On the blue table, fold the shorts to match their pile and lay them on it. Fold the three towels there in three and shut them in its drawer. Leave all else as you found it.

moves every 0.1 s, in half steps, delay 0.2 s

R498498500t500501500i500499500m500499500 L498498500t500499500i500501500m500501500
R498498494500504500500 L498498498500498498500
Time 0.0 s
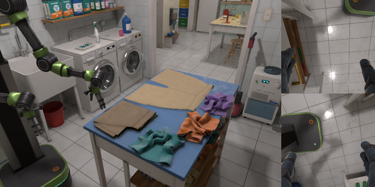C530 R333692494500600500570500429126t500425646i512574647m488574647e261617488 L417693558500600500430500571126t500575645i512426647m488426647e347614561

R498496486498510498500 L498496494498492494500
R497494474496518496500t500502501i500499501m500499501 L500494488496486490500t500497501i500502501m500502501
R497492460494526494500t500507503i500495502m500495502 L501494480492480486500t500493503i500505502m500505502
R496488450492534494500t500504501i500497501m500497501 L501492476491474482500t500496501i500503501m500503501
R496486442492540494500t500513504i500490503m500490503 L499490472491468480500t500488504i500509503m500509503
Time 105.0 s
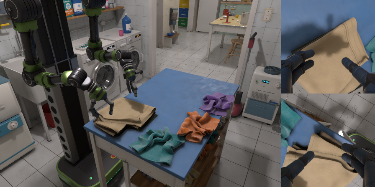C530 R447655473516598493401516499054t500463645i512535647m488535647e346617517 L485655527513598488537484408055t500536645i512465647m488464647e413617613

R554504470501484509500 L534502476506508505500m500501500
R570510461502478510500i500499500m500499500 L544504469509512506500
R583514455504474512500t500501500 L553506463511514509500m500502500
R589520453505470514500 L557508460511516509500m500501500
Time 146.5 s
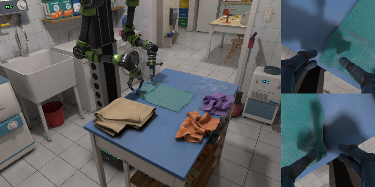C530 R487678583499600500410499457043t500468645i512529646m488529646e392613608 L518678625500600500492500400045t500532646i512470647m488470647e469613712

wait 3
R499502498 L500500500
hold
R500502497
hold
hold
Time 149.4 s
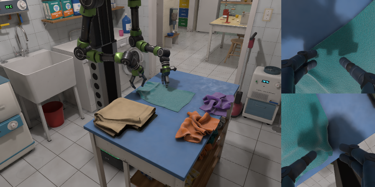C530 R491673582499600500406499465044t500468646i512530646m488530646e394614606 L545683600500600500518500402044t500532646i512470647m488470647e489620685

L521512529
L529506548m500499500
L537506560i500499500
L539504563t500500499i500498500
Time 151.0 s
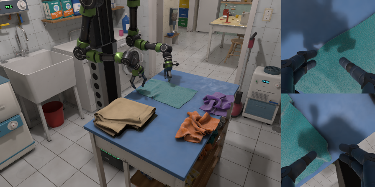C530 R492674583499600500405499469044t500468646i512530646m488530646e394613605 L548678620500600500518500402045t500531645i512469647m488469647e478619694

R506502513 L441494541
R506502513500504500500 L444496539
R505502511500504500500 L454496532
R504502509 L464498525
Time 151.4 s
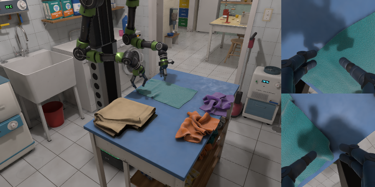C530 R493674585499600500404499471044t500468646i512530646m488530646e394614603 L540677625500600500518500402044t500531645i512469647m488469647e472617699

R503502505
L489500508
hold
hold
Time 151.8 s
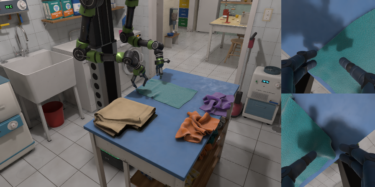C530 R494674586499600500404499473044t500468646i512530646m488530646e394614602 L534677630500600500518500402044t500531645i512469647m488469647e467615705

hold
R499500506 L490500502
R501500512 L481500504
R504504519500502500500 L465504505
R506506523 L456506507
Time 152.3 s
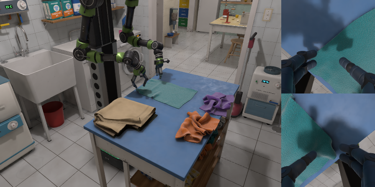C530 R494675586499600500404499473044t500468646i512530646m488530646e394614602 L533677630500600500518500402044t500531645i512469647m488469647e466615705

R507512527 L449510507
R507516527 L449512507
R506522523500502500500 L456518507
R504526517 L465520505
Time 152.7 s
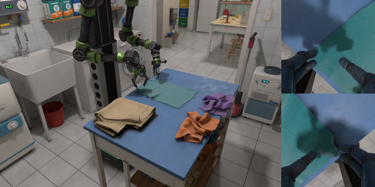C530 R495676590499600500403499474044t500468646i512530646m488530646e394614600 L527678631500600500518500402044t500531645i512469647m488470647e464613710

R502530510 L478524503
R499534506 L490528502
R500538503 L496530501
R498538501 L498532501
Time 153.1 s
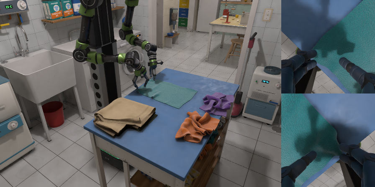C530 R496680593499600500403499475044t500468646i512530646m488530646e394614597 L520682632500600500518500402044t500531645i512469647m488470647e464611716

R500534500 L500528500
R498526501 L500522500
R500516500
R497512500 L500510500t500501500
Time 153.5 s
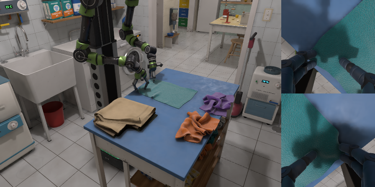C530 R496686593499600500403499475044t500468646i512530646m488530646e395614597 L520686632500600500518500402044t500531645i512469647m488470647e465611715

Ri500501501 L500510500
hold
Rm500501501 Lt500501501
hold
R500510500t500504499i500498500m500498500 Lt500497500i500502500m500503500
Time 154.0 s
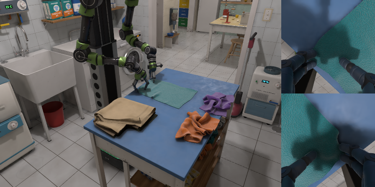C530 R496686593499600500403499475044t500469645i512530646m488530646e395614597 L520687632500600500518500402044t500531645i512469646m488469646e465611715

Rt500512497i500492499m500492499 L500510497t500488497i500509498m500510498
R503510500t500522493i500483496m500484496 L501510494t500478493i500518496m500518496
R506510501t500530487i500475492m500475493 Lt500470487i500525492m500525492
R507508500t500526488i500477493m500478493 L501506494t500475488i500522493m500522493
R508504501t500513495i500486497m500486497 L503502493t500488496i500513497m500513497
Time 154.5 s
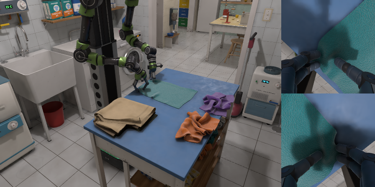C530 R496687593499600500403499475018t500484641i512520643m488520643e395615597 L520687632500600500518500402017t500516641i512481643m488481644e465612715

Rt500506500i500493500m500493500 L501500492t500500504i500504502m500503502
R506502501t500502502i500496501m500496501 Lt500504506i500499503m500499503
R506504501t500503501 L501500494t500506505m500498502
R507504503t500502501i500496500m500497500 L501502494t500506504i500498502m500498502
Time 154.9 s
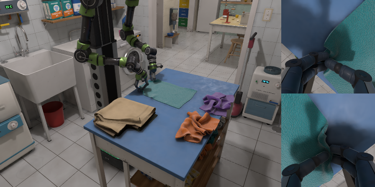C530 R497687593499600500403499475001t500493639i512511643m488511643e396615597 L520688630500600500518500402000t500503637i512493642m488494642e466612714

R507506503t500505499i500493499m500494499 L501502494t500505503i500497502m500497502
R507506503 L501504494t500507504i500496503m500496503
R506506501t500511495i500488495m500488496 L501504494t500507504i500496502m500496502
R506506501t500512494i500487495m500487496 L503506493t500501502i500500501m500500501
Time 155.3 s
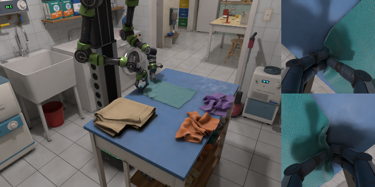C530 R498687594499600500403499475001t500493641i512511644m488512644e397615597 L521687630501600500518500402000t500507641i512491644m488491644e467612714

R506506501t500519489i500482491m500482492 L503506493t500492497i500507498m500506498
R506506501t500520488i500480491m500481491 L503506493t500484492i500513495m500513495
R506506501t500521488m500481491 L501506494t500478486i500519491m500519491
R506506501 L501504494t500481487i500518491m500518491
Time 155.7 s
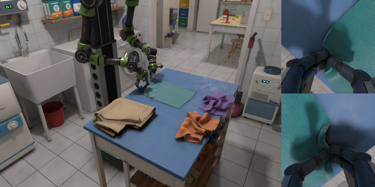C530 R499687594499600500403499475000t500494641i512510644m488510644e398615597 L521687629501600500518500402000t500505642i512493644m488493644e468613714

Lt500483489
hold
Ri500480491
hold
hold
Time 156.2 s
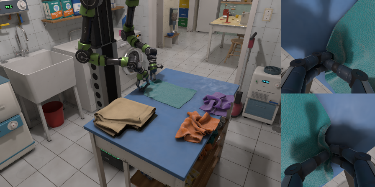C530 R499687594499600500403499475000t500494641i512510644m488510644e399616596 L521688628500600500518500402000t500499638i512498642m488498642e468613713

hold
L498492501t500487493i500513494m500513494
L500482503t500498500i500503499m500503499
L500476503t500510505i500493503m500492503
L500476503t500516506i500488504m500488504
L500480503t500516505i500488503m500488503
L500484503t500510503i500492502m500493502
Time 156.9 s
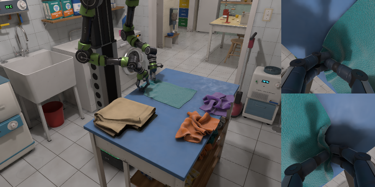C530 R499687594499600500403499475000t500494641i512510644m488510644e399616596 L521685628500600500518500402000t500503641i512495644m488495644e467613714

L500488503t500507501i500493500m500493500
L498492501i500495500m500495500
L498492501t500505500i500494500m500494500
L500492500t500504500
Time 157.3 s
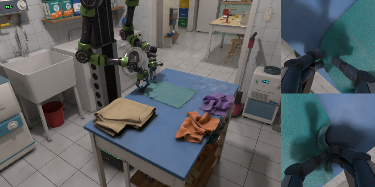C530 R499687594499600500403499475000t500494641i512510644m488510644e399616596 L521682629500600500518500402017t500518645i512483646m488484646e467612715

L501492502t500505500i500495500m500495500
L501494502t500504500i500496500m500496500
L501494502t500505500i500495500m500495500
Lt500504500i500496500m500496500
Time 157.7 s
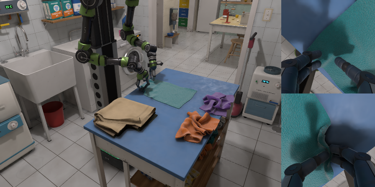C530 R499687594499600500403499475000t500494641i512510644m488510644e399616596 L520681629500600500518500402027t500523645i512478647m488479646e467612715

L500496500t500505500i500495500m500495500
L500496500i500496500m500496500
Lt500505500i500495500m500495500
L501496502
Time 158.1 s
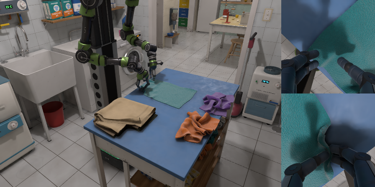C530 R499687594499600500403499475000t500494641i512510644m488510644e399616596 L520680629500600500518500402038t500528645i512473647m488473646e467612715

hold
Lt500503500i500496500m500496500
Lt500503500i500497500m500497500
hold
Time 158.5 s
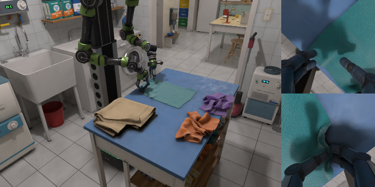C530 R499687594499600500403499475000t500494641i512510644m488510644e399616596 L520680629500600500518500402048t500533645i512468647m488468647e466612715

hold
Lt500503500i500497500m500497500
hold
hold
L500498500
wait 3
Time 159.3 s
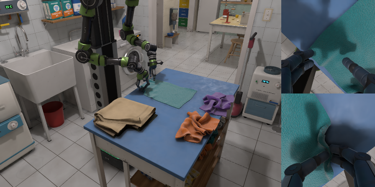C530 R499687594499600500403499475000t500494641i512510644m488510644e399616596 L520679629500600500518500402057t500538645i512464647m488464646e466612715

L500504503
L497508507501500502500
L495514511t500496500i500503500m500503500
L496520512503498500500t500497500
L497524510503498500500t500494499i500505499m500505499
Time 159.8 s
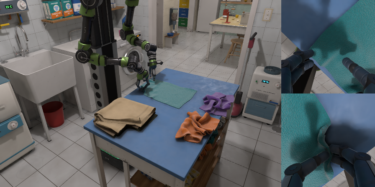C530 R499687594499600500403499475000t500494641i512510644m488510644e399616596 L520680630500600500518500402057t500538645i512464647m488464646e466612715

L497528507503500500500t500499500i500501500m500501500
L500528503503500500500
L501526502
L501522502t500501500
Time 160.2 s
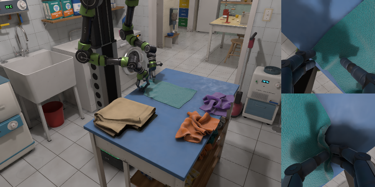C530 R499687594499600500403499475000t500494641i512510644m488510644e399616596 L520684632500600502518502402049t500533645i512467646m488467646e466612716

L500516500
L500512500
hold
Lt500502501
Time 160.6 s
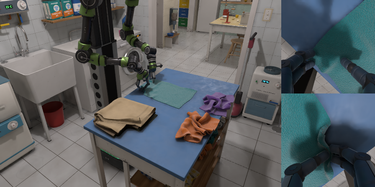C530 R499687594499600500403499475000t500494641i512510644m488510644e399616596 L520687631500600502518502402050t500533645i512466647m488466646e466612715

hold
Lt500503501
hold
Lt500498500i500503500m500502500
Lt500490498i500508499m500508499
L500512500t500480495i500516497m500516497
L502512499t500470489i500524494m500524494
L500510497t500473489i500524493m500524493
L502506496t500485495i500516496m500516496
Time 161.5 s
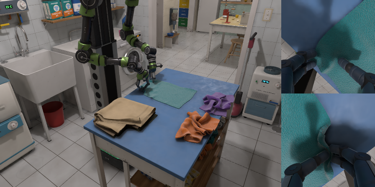C530 R499687594499600500403499475000t500494641i512510644m488510644e399616596 L520687631500600502518502402035t500524643i512472645m488472645e466612715

L499502496t500497502i500506500m500506500
Rm500480491 L500502497t500502504i500501502m500501502
L500504497t500504504i500500502
L500504497t500509505i500497502m500497502
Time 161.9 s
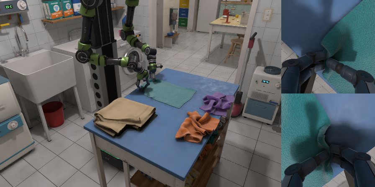C530 R499687594499600500403499475000t500494641i512510644m488510644e399616596 L520688631500600502518502402000t500505638i512488643m488488642e467612714

L501506494t500511505i500495503m500495503
Lt500511504i500494503m500494503
L499508496t500504502i500497502m500496502
L500508497t500496499i500503500m500502500
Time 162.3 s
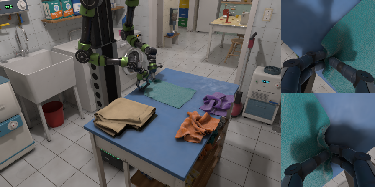C530 R499687594499600500403499475000t500494641i512510644m488510644e399616596 L520687630500600502518502402007t500511642i512487644m488487644e468612714

L500508497t500486495i500510497m500510497
L500508497t500477488i500519492m500518493
L499508496t500477486i500520491m500519491
L501506494t500481489i500519492m500515494
